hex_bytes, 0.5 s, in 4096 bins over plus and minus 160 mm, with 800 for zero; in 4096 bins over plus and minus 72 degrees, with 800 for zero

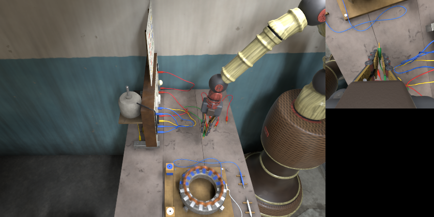R 187 890 682, -12 98 -15, -96 -7 28, 9. Base. Camera 984, -2 73 69, 100 3 0

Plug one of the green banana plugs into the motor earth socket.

B286D683D6F3795B2EFF5800800800
